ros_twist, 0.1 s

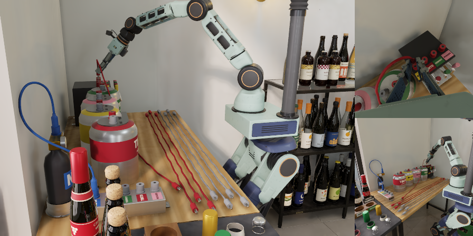R 653 -415 289, 60 -25 -76, -38 -92 0, 16. Base. Camera 671 1325 551, -22 -93 -29, -97 23 0

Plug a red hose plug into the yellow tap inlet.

twist: {linear: {x: 0.004, y: 0.008, z: -0.055}, angular: {x: 0.00, y: 0.00, z: 0.00}}
gripper: {position: 0.000}
cmd_vel: {linear: {x: 0.000, y: 0.000}, angular: {z: 0.00}}
